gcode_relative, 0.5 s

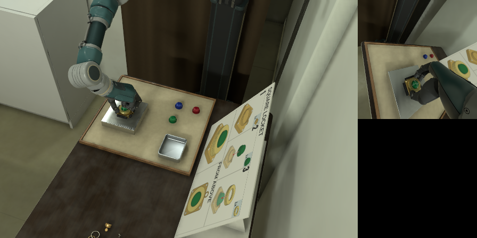R 547 -125 57, 0 -1 -100, -75 66 -1, 35, tips 16 22 124, 24 73 126, 6 71 125, -10 43 56, -22 42 51. Base. Camera 1158 337 901, -59 -25 -77, -44 90 4

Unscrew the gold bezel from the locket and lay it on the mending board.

G91 G1 X-0.1 Y0.5 Z-0.1 A0.4 B0.4 C11.0 S20.0
